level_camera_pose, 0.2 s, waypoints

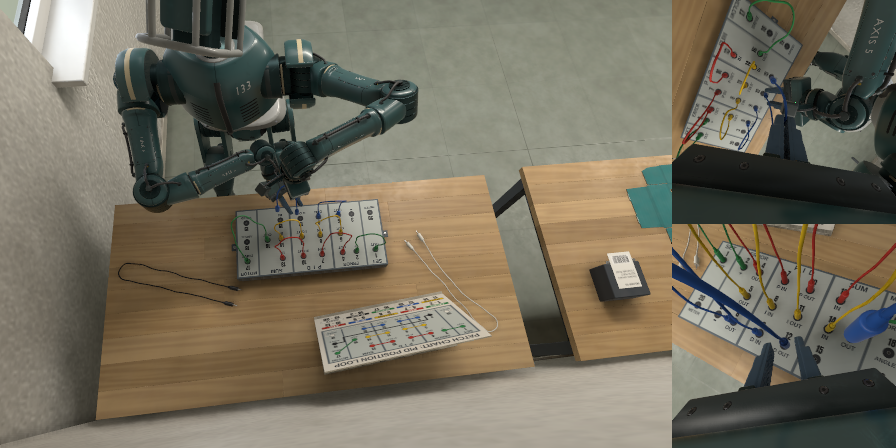R -85 1119 462, 38 82 -42, -74 -1 -67, 30. L -87 915 440, -18 96 20, -38 -25 89, 3. Base. Camera 1243, 4 94 34, 100 -4 0
R479780365538582458426499433030 L478729360482596520462475589003 B500500500

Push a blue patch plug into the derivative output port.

R480783364 L478729360482596519462475589006
